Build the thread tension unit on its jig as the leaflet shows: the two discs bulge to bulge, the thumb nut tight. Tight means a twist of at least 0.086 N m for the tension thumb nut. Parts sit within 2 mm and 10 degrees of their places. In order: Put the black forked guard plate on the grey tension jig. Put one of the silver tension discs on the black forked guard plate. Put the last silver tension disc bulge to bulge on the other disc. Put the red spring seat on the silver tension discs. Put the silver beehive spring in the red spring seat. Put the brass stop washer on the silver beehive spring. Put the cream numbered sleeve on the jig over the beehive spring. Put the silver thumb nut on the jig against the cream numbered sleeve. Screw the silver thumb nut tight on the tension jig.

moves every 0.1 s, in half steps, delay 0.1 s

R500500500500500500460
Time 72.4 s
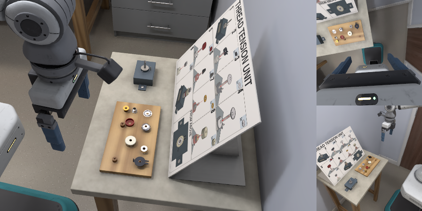C551 R467620331499600500480500402110e377540338

R504506502500500500460
R511514505500500500460
R522530509500500500460
R536546513500502500460
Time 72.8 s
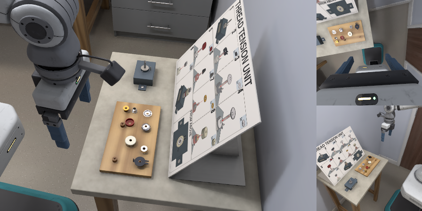C551 R468622332499600500480500402092e378540338

R547564517500502500460
R557576520501502498460
R563584523501500498462
R564586523
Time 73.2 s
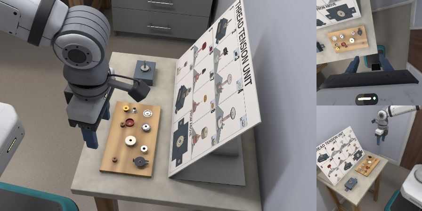C551 R479636336499600500479500402056e391541338

R563586525
R563586525501502498500
R555584521
R544580515
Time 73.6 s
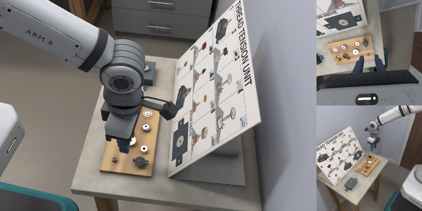C551 R492654341499600500479500402032e410546339

R529570510
R515558505
R505542503
R502528501
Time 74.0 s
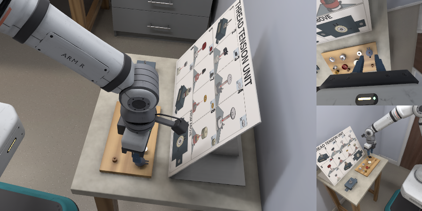C551 R497668343500600500479500402032e423552340

R500516500
hold
R498500499500502500500
hold
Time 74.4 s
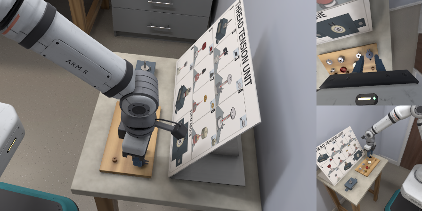C551 R497671343500600500478500402032e425553340

R500500500
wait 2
R500500500
R500508500500496500500
R500518500500494500500
R501524498500494500500
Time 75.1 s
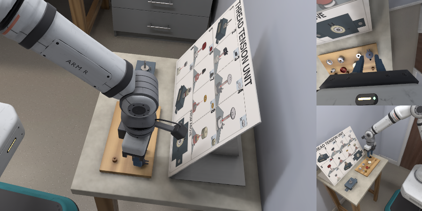C551 R497671343500600500479500402032e425554340

R501524498
R501520498
R498512499
R500506500
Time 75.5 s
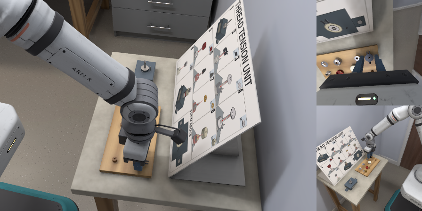C551 R497676343500600500481500402032e428555340

hold
R500500500
R500498500500500500468
hold
hold
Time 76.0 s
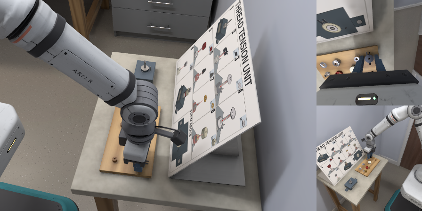C551 R497677343500600500481500402032e428556340

hold
hold
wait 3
R500492500
R500480500
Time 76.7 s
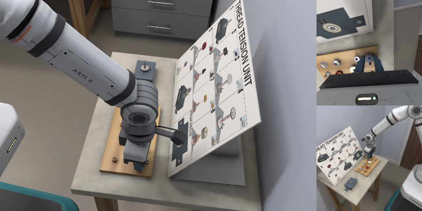C551 R497677343500600500481500402026e428556340

R498462504
R498452513
R499450538
R500458567
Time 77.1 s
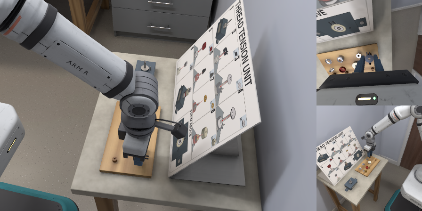C551 R497670344500600500481500402026e424553340

R499472591
R499484605
R499490609
R501490610
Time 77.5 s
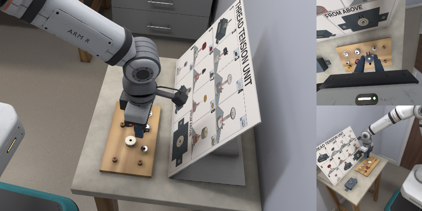C551 R497664361500600500481500402026e422552347

R499490609
R499490609
R499490609
R499490609
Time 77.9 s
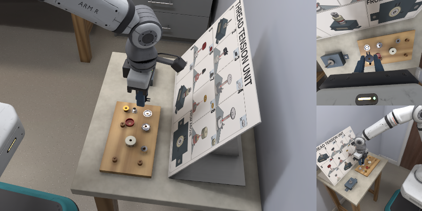C551 R497662383500600499481500402026e423554356

R499490609
R498490606
R498492597
R500496585
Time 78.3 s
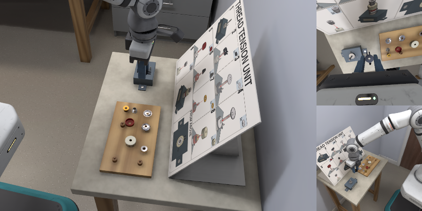C551 R496660406500600499481499402026e425558366

R500508567
R501518547
R500524527
R499520511
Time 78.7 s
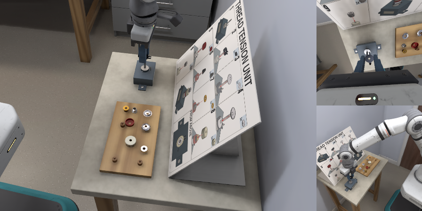C551 R496661421500600499481499402026e427562373

hold
R500502500
hold
hold
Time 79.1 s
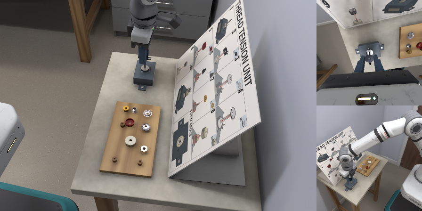C551 R496664422500600500481500402026e428563375

hold
R501502498
R504506497
R504508496
R504506497
R501506498
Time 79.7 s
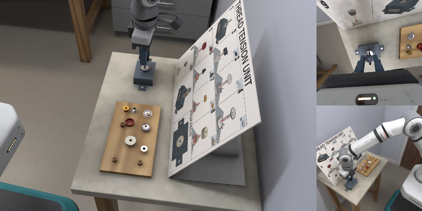C551 R497665422500600500481500402026e429564375

R500508500
R500510500
R500510500
R500508500
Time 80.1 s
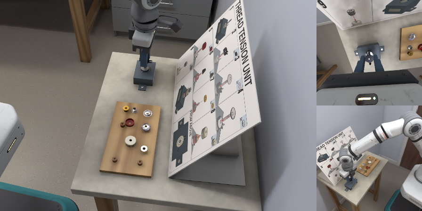C551 R497666422500600500481500402026e429564375

R500506500
R500504500
R500504500
R500508500
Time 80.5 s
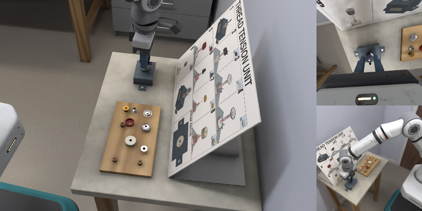C551 R497668422500600500481500402026e430565375

R498510499
R498512499
R500510500
R500512500
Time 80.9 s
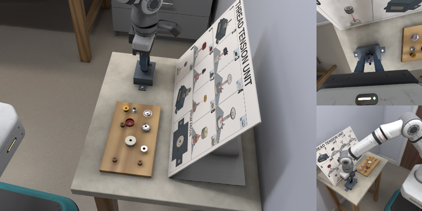C551 R497670421500600500481500402026e430565376

R500512500
R500510500
R500508500
hold
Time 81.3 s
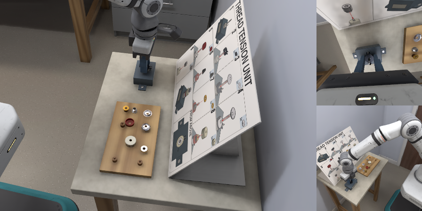C551 R497672422500600500481500402026e431566376

hold
hold
R500500500500500500515
R500500500500500500507
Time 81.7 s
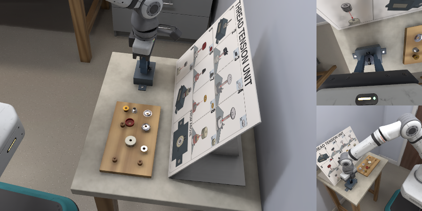C551 R497673421500600500481500402026e431566376

hold
hold
hold
hold
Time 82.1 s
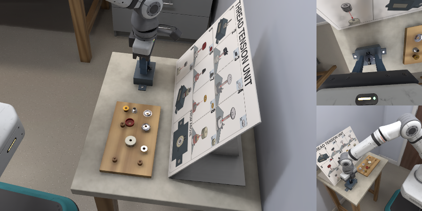C551 R497673422500600500481500402033e431566376

R500492500
R500480500
R500460496
R499440488500498500500
R501440462
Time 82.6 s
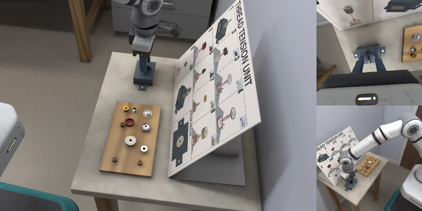C551 R497669421500600500481500402033e430565375

R503466423500496500500
R506496395500494500500
R506512386
R506516386499496502500
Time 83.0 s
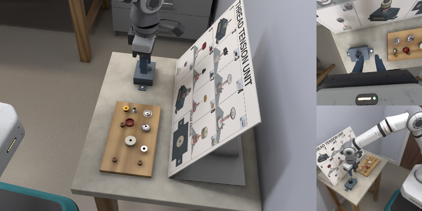C551 R498662407500600500484500401033e426559367

R506516386499494502500
R506516391
R503518401498496499500
R504520417498496499500
